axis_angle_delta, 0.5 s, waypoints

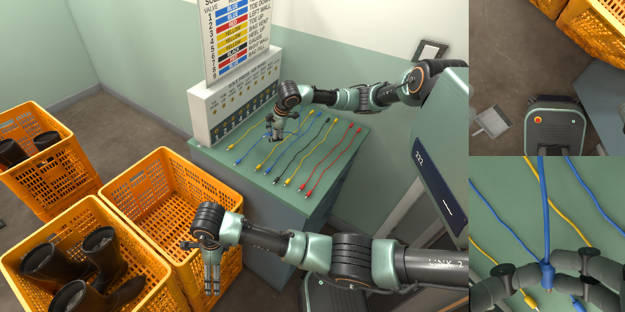R 449 -444 89, 19 -19 -96, -32 92 -24, 6, tips 0 -12 130, 12 10 131, -12 12 132. L 615 83 55, 0 0 -100, 0 -100 0, 126, tips 0 75 145, 12 -74 147, -12 -74 147. Base. Camera 528 388 823, 6 -69 -72, -100 -7 -2

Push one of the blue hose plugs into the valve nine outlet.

right position: -4.9 -13.6 0.3; rotation: -0.52 -0.05 -0.85 23.5; gripper: 0.0; thumb: 0.0 1.7 -1.2; index: 0.0 -1.4 -0.9; middle: 0.0 -1.7 -1.0
left position: 0.0 0.0 0.0
base: 0.0 0.0 0.0
